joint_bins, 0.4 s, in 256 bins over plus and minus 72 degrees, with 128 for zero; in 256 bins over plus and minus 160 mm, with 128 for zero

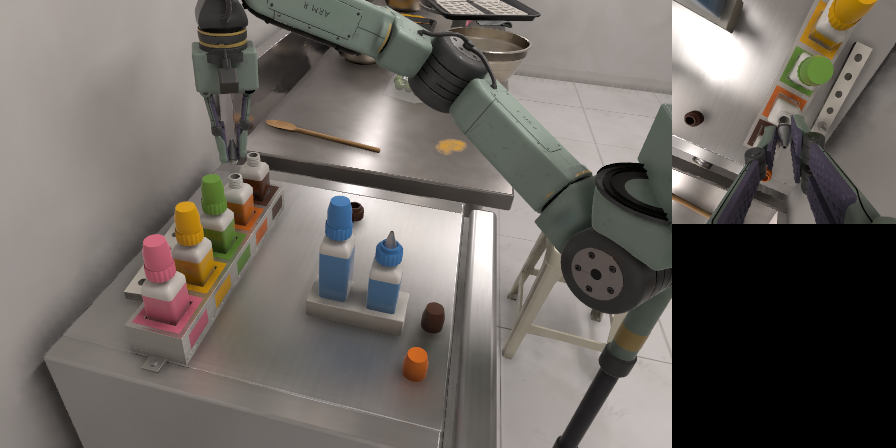R joints 43 112 -73 70 -74 112 -85, 783 -47 180, 0 0 -100, 88 48 0, 15. Torso joints 571. Base. Camera 466 581 538, 19 -79 -58, -96 -26 5

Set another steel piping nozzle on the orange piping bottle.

130 125 127 135 127 125 131 25 128 128 128 128
